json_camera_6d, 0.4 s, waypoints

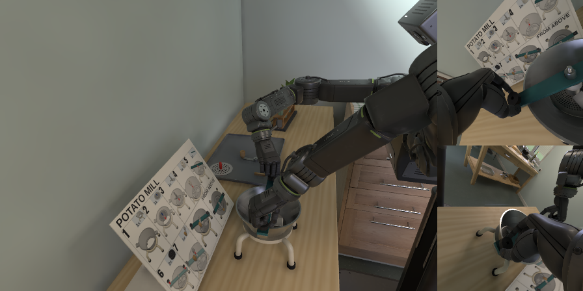R 169 95 861, 8 88 47, 25 44 -86, 14, tips 13 21 104, 13 58 105, 5 36 62, -8 34 55, -18 33 50. L 109 196 684, 7 88 47, 100 -3 -9, 16, tips 12 -18 104, 13 -55 106, 5 -37 62, -8 -34 55, -18 -33 50. Base. Camera 1498, -7 -88 -47
{"right": {"position": [0.169, 0.095, 0.861], "rotation": [0.964, -0.189, 0.186, 0.252, 0.442, -0.861], "gripper": 0.014, "thumb": [0.013, 0.021, 0.104], "index": [0.013, 0.058, 0.105], "middle": [0.005, 0.036, 0.062], "ring": [-0.008, 0.034, 0.055], "little": [-0.018, 0.033, 0.050]}, "left": {"position": [0.109, 0.196, 0.684], "rotation": [0.060, -0.475, 0.878, 0.996, -0.034, -0.087], "gripper": 0.016, "thumb": [0.012, -0.018, 0.104], "index": [0.013, -0.055, 0.106], "middle": [0.005, -0.037, 0.062], "ring": [-0.008, -0.034, 0.055], "little": [-0.018, -0.033, 0.050]}, "base": [0.000, 0.000, 0.000]}

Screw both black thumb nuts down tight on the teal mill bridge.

{"right": {"position": [0.170, 0.095, 0.861], "rotation": [0.851, 0.191, -0.488, -0.519, 0.444, -0.731], "gripper": 0.000, "thumb": [0.014, 0.038, 0.099], "index": [0.015, 0.042, 0.100], "middle": [0.005, 0.036, 0.057], "ring": [-0.008, 0.034, 0.052], "little": [-0.017, 0.033, 0.048]}, "left": {"position": [0.110, 0.197, 0.683], "rotation": [0.757, -0.355, 0.549, 0.650, 0.319, -0.690], "gripper": 0.000, "thumb": [0.014, -0.034, 0.101], "index": [0.015, -0.037, 0.099], "middle": [0.005, -0.037, 0.059], "ring": [-0.008, -0.034, 0.052], "little": [-0.017, -0.033, 0.047]}, "base": [0.000, 0.000, 0.000]}
